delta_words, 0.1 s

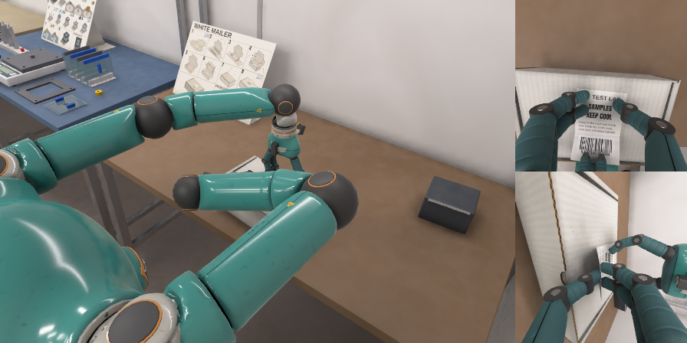R 10 622 742, 59 50 64, 32 -87 38, 0, tips 0 -7 144, 12 6 147, -12 5 145. L 76 631 805, 4 100 6, 74 1 -67, 33, tips 0 25 145, 12 -24 146, -12 -25 146. Base. Camera 1577, 1 60 80, 100 -1 0

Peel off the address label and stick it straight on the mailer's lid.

R away 1 tipaway 0t500508496i500492496m500494497 L down 10 near 1 tipaway 0 open 1t500501501i500499500m500501500 B500500500
